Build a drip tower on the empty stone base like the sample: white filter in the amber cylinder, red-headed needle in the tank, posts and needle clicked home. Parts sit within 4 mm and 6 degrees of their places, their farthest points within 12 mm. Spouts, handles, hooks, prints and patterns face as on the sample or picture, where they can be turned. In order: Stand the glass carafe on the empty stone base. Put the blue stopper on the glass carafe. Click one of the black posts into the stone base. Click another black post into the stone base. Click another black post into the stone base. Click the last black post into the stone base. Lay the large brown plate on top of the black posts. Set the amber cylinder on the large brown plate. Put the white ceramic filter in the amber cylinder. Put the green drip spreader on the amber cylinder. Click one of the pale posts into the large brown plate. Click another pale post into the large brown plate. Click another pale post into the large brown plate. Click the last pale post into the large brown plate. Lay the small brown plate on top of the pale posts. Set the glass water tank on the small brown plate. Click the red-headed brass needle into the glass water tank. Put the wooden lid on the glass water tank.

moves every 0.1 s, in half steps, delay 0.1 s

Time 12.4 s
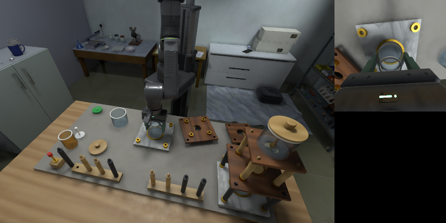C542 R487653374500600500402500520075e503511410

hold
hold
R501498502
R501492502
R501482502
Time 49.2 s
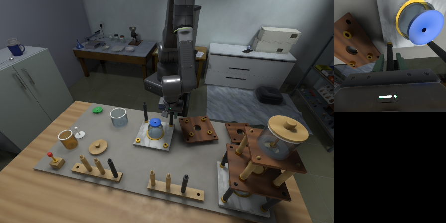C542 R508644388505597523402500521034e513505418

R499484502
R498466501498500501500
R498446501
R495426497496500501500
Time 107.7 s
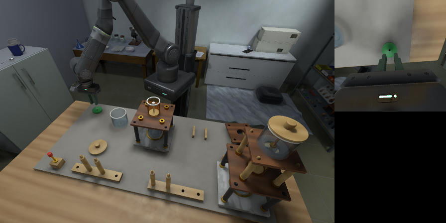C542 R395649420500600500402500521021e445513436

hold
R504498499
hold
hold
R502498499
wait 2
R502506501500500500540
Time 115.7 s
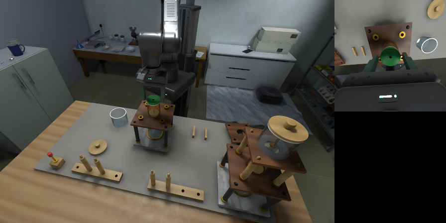C542 R487605374500600500402500521069e503491446

R499494502
R499482502
R493472498
R482464488
R466470476
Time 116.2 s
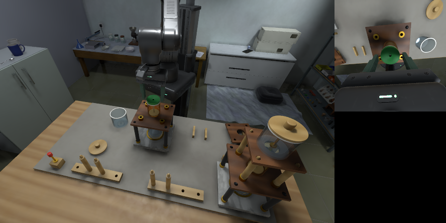C542 R486601373500600500402500521069e502490448

R448484462
R433500452
R424514444
R422524443
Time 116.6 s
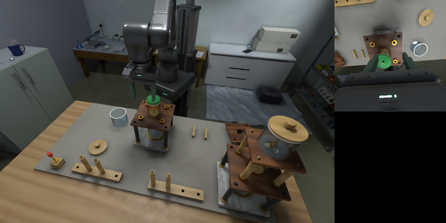C542 R474599364500600500402500521069e498494438

R421530441
R421532441
R422532443
R422532445
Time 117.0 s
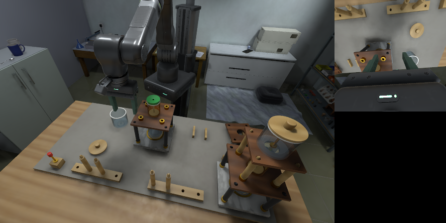C542 R457605351500600500402500521069e489503423

R422532445
R422532443
R422530443
R422532443
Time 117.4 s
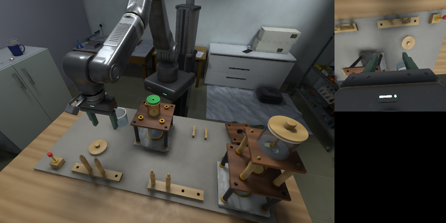C542 R440613338500600500402500521069e479515409

R422532445
R430534451
R443534460
R462532473
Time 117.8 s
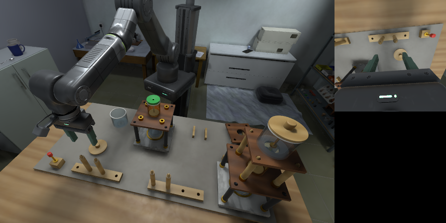C542 R425620327500600500402500521069e470529399

R480528487
R495518495
hold
hold
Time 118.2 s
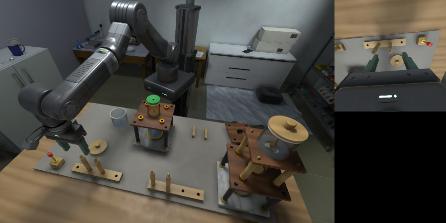C542 R421625324500600500402500521069e468534396

R501498502
hold
R501502502500500500466
R501510502
R501522502
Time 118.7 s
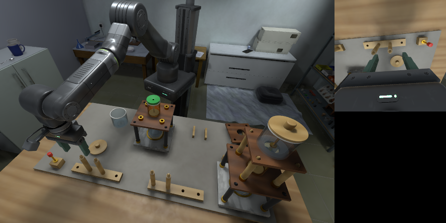C542 R421626324500600500402500521069e468534396

R501534502
R501540502
R501542502
R501542502
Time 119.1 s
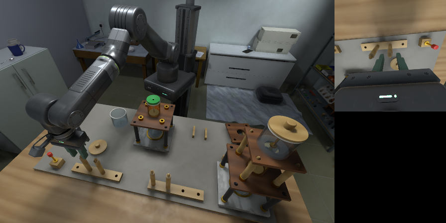C542 R421635323500600500402500521035e467538394

R501542502
R501542502
R501540502
R501540502
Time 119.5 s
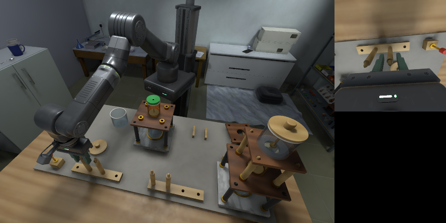C542 R421643323500600500402500521035e467541392

R501538502
R501530502
R501522502
R501512502
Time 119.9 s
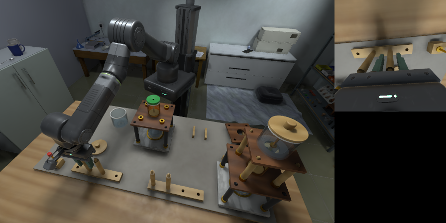C542 R421651324500600500402500521035e466546390

R501504502
hold
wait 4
R501496502
hold
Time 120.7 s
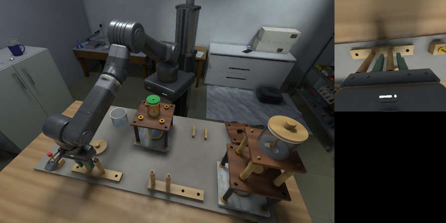C542 R421652324500600500402500521035e466546390

hold
hold
R501498502500500500465
hold
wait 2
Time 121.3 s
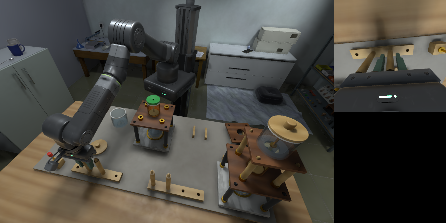C542 R421652324500600500402500521017e466546390

hold
hold
R501492502
R501482502
R501464504
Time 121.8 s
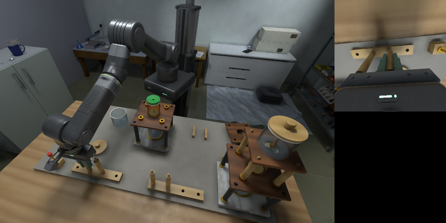C542 R421650324500600500402500521016e466545390

R507444509
R515430519
R530420533
R542422548
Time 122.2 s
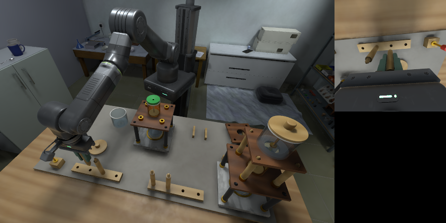C542 R423639326500600500402500521016e468538393

R552430560
R556440568
R561448570
R564454574
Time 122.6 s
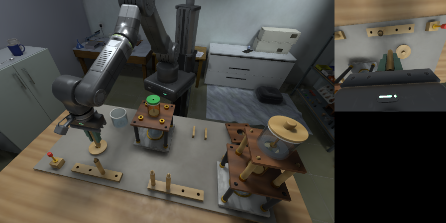C542 R434625339500600500402500521016e475520405

R564458574
R564460576
R566460575
R566460575
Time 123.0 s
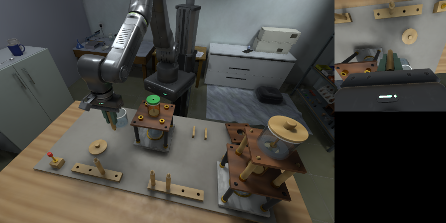C542 R450615356500600500402500521016e486503423

R564460576
R564462576
R564462576
R564464574
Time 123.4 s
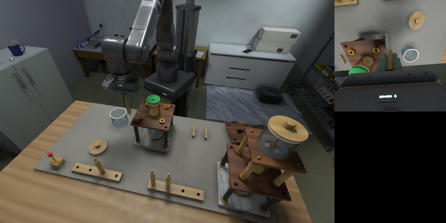C542 R462608370500600500402500521016e493495436

R564470574
R557484565
R545500552
R530512533
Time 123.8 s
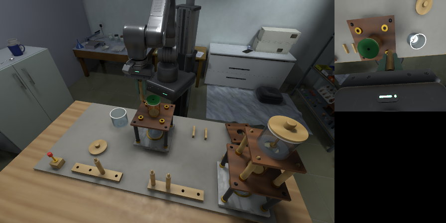C542 R476603386500600500402500521016e500488455

R515520519
R506518507
R501510502
hold
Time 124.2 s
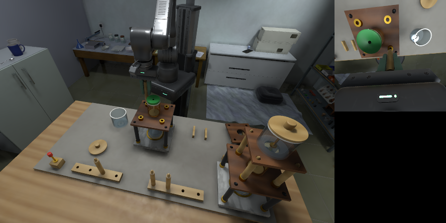C542 R478607388500600500402500521016e500488455

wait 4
R498500501
hold
hold
hold
R500502500
R500506500
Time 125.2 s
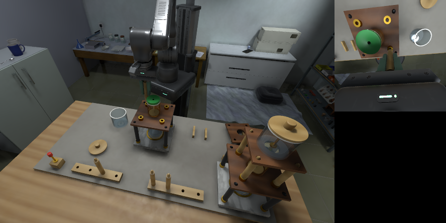C542 R478607388500600500402500521016e500489455

R500510500
R500510500
R500510500
R501510502
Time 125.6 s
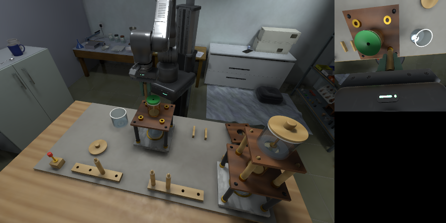C542 R478609388500600500402500521016e500489453

R501510502
R500512500
R500512500
R501510502
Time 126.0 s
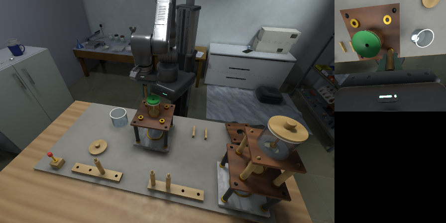C542 R478612388500600500402500521016e500490451

R501510502
R501514502
R498516501
R498520501
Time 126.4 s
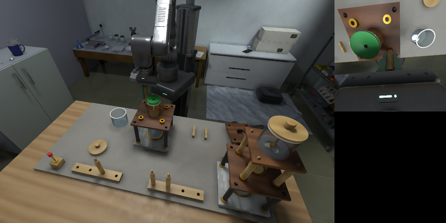C542 R478613388500600500402500521016e500490450

R498526501
R500530500
R500536500
R499502498
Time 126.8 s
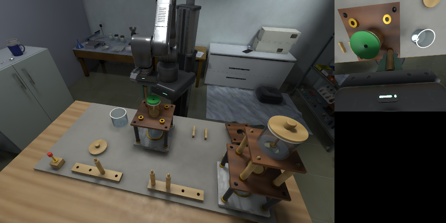C542 R478613388500600500402500521016e500490449

hold
hold
hold
hold
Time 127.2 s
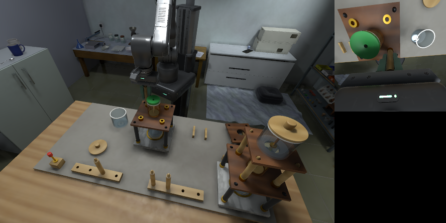C542 R478613388500600500402500521016e500490450

hold
R499498502
hold
hold
hold
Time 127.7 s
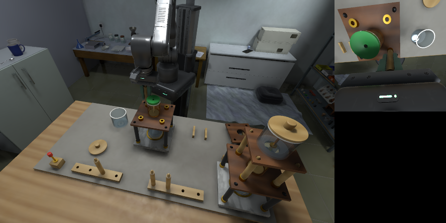C542 R478613388500600500402500521016e500490450

R501500502
hold
hold
R501500502500500500518
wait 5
R498492501
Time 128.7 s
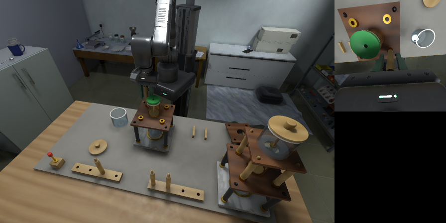C542 R478613388500600500402500521034e500490450

R498480501
R500462500
R502442499
R503424495
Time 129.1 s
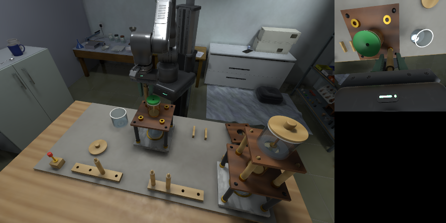C542 R478607387500600500402500521034e501488456

R505414488
R506422478
R510446468
R515476456
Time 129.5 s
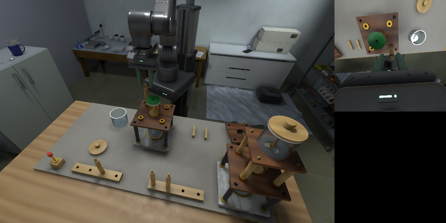C542 R479590384500600500402500521034e501487461

R518506443
R520528430
R525540418
R529544411
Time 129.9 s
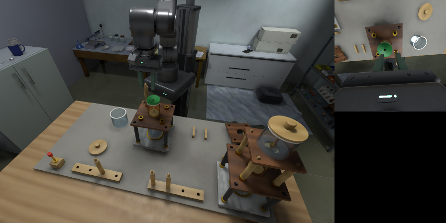C542 R483592371500600501402500521034e502491447

R528546407
R528546407
R529546409
R529546409
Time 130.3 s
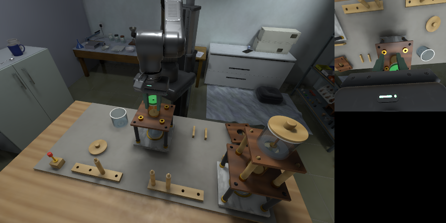C542 R489603350500600501402500521034e504499427

R529546409
R529546409
R529546409
R529544409
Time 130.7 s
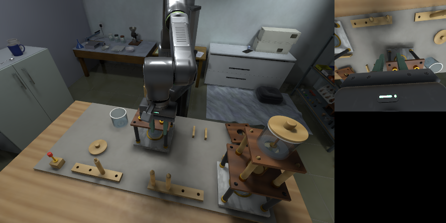C542 R496613330500600501402500521034e508512408

R527544410
R525546418
R521546432
R514540455
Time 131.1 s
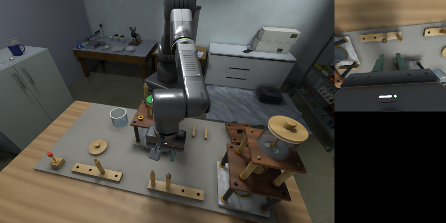C542 R502623311500600501402500521034e511528394

R506530478
R502518493
R499506498
R501500502498500501500
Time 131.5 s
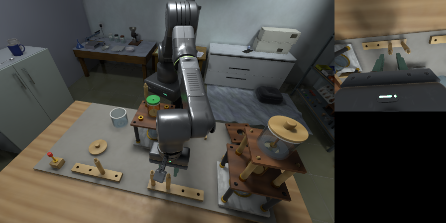C542 R503629306500600500402500521034e511533390

hold
hold
R499506502
R499514502
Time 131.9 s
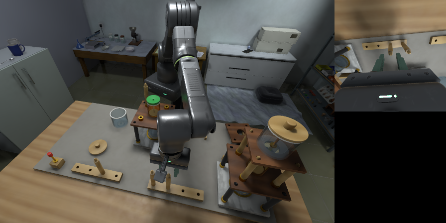C542 R503629306500600500402500521034e511533390

R499526504
R499536504
R499546504
R499550502
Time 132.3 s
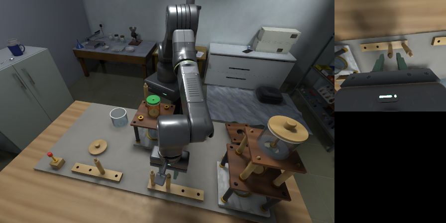C542 R503636306500600500402500521034e512536388

R499550502
R501546502
R501540502
R499530502
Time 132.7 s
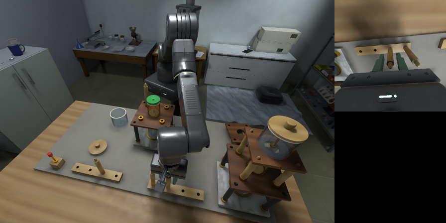C542 R503646306500600500402500521034e512540386

R499522502
R499514502
R501506502
hold
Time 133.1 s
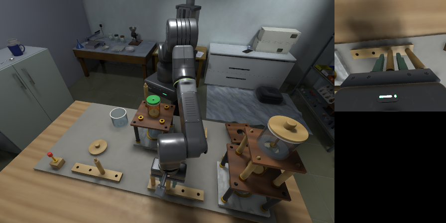C542 R503652306500600500402500521034e512543384

hold
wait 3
R499496504
hold
hold
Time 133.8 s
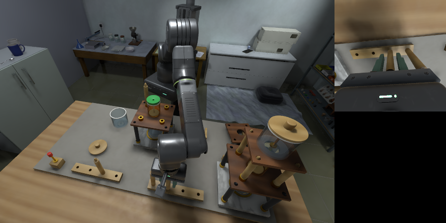C542 R503652306500600500402500521034e512543384

hold
R499498502500500500466
hold
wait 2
R501498502
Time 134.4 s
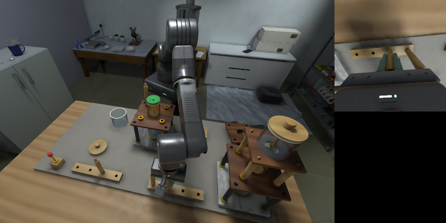C542 R503652306500600500402500521016e512543384

hold
R501492502
R501480502
R499462504
R500442508
R499424519
